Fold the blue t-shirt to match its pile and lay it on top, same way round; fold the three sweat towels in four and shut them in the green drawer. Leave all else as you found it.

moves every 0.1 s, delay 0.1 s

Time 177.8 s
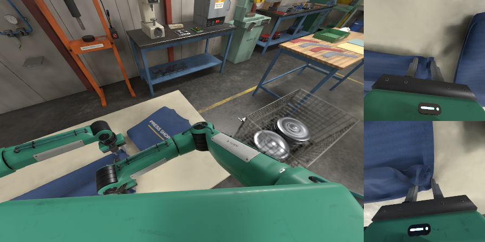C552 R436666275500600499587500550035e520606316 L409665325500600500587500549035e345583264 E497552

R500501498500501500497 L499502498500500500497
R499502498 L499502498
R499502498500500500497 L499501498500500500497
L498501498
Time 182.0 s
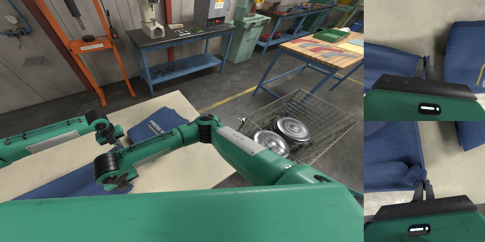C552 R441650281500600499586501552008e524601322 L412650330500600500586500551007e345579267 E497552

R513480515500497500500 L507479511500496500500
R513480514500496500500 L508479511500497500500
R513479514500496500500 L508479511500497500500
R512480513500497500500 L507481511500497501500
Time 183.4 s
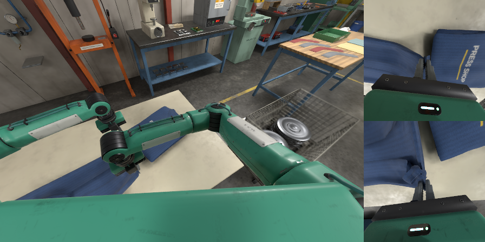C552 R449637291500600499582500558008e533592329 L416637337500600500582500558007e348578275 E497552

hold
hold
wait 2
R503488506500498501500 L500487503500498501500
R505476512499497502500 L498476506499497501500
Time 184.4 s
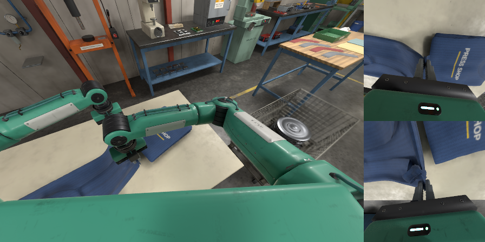C552 R451625298497600496579505561008e538587332 L415624341497600497579504561007e349575278 E497552

R505473514499497502500e510480508 L497473506498497502500
R506473514499497502500e511470510 L498473507498497502500
R507473514498497502500e513472509 L500473508498497503500
R509474514498497502500 L503474509498497503500
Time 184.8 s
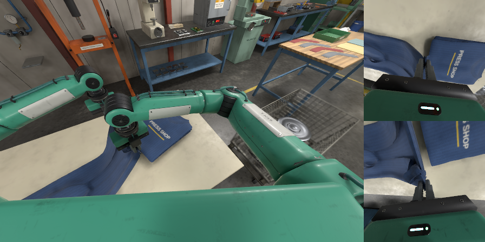C552 R453613305494600494576509565008e542578336 L413613344494600494576508564007e350570282 E497552

R511475514498497502500 L509475511499497502500e510485519
R514476514499497502500 L513475513499497501500e511477520
R516476513499497501500 L515475513499497502500e512472521
R516476513499497501500e517481504 L516476513499497502500e513471522
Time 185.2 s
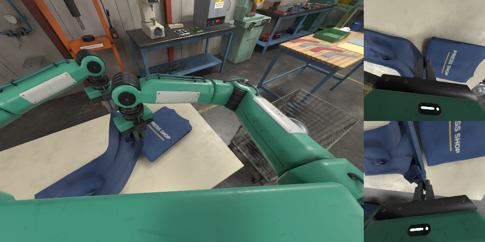C552 R458603311491599491573513568008e549572338 L417603350492599491573512568007e354564290 E497552

R515476513499497502500e519470504 L515476514499497502500e516475519
R515477514500497502500 L515477514499497501500e516473518
R516489514499498501500 L517488514499498501500
R517498515499499501500 L518498516500499501500
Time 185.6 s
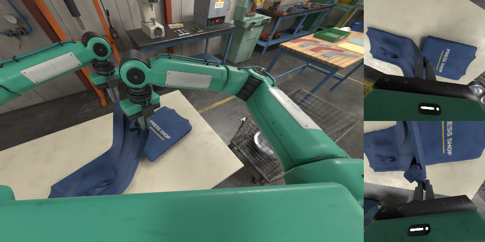C552 R464592318490599489569515571007e557561340 L423592356490599489569515571007e360550298 E497552

R519507517499499501500 L518508517499499502500
R520513518499499501500 L519513517
R519516518499500501500 L520515517499500501500
R519516517499500501500 L519516517499500501500
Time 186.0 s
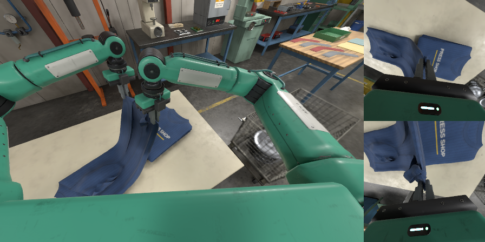C552 R472596326488598487568517571007e567565339 L431596364488598487568517571007e368550306 E497552

R519515517499500502500 L519515517
R519515517 L519515517500500501500
R518517516499500501500 L518518516499500502500
R517520515 L516520514e523506516
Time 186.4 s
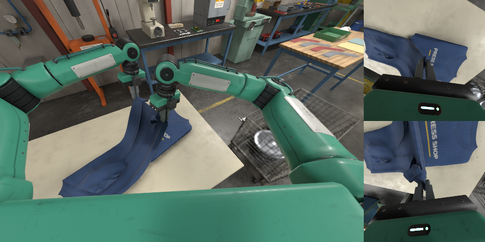C552 R479604334486598485568520571007e576570337 L439604373486598486568520571007e378553314 E497552

R516522514499500501500 L515522513500500501500
R515523513 L515522513500500501500
R514523512500500501500 L514522512499500501500
R514522513499500501500 L514522513499500501500
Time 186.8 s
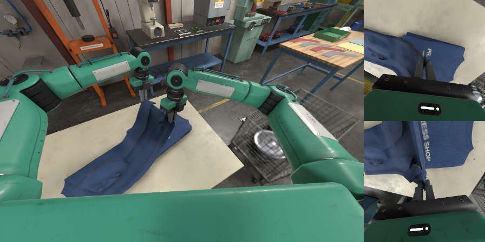C552 R486615341485598484568522570007e584576335 L445614379485598484568522570007e387558320 E497552

R514522513499500501500 L514523513
R515522513e512508494 L514522513500500501500
R515522513500500501500 L514522512499500501500
R514522513499500501500e509516492 L514522512
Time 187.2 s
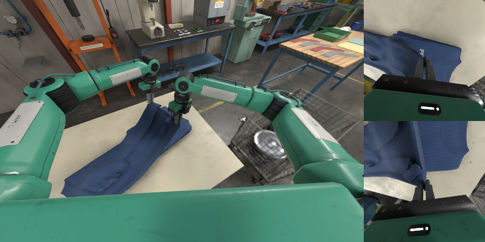C552 R492625347484597483568524570007e590581332 L451625385483597483567524570007e397563324 E497552

R513524512e506518492 L513525511500500501500
R512525510 L512525511
R511526510 L512525510
R511525510 L511525509
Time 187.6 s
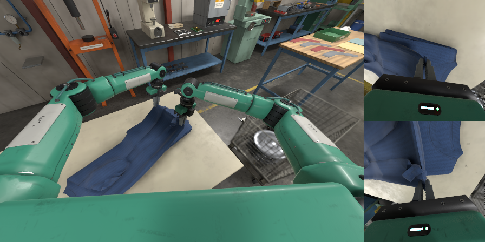C552 R498636352483597481567525570007e593587328 L457636391483597482567525570007e408569328 E497552

R511526510 L511526509
R511525511 L511525510
R511525511 L510525510
R511523510 L510524509
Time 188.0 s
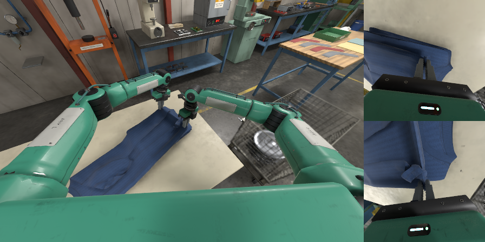C552 R502648357483597481567525570007e595592326 L461648396483597482567525570007e419575329 E497552

R507514505 L506514504
L502503500
L498501499
hold
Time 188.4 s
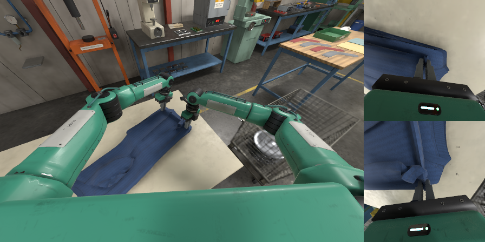C552 R505653360483597482567525570007e595595325 L464653399483597482567525570007e427579330 E497552

hold
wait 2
R499499499
R498499500
hold
